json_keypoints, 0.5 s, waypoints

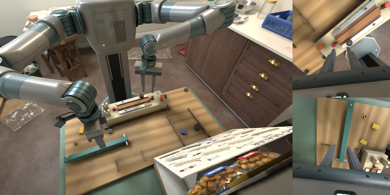R 656 -199 132, 0 0 -100, -100 0 0, 40. L 446 91 126, 0 0 -100, -49 -87 0, 40. Base. Camera 982 -131 688, -63 25 -73, 36 93 0
{"right": {"points": [655.8, -198.5, 251.7, 685.6, -198.8, 131.7, 625.9, -198.6, 131.7]}, "left": {"points": [446.0, 90.8, 246.1, 431.3, 64.5, 126.2, 460.3, 116.6, 126.0]}, "base": [0.0, 0.0, 0.000]}

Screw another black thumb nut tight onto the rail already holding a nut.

{"right": {"points": [655.8, -198.0, 251.7, 685.7, -198.6, 131.7, 626.0, -198.3, 131.7]}, "left": {"points": [445.3, 155.3, 244.9, 463.7, 131.0, 125.0, 427.6, 178.5, 124.7]}}
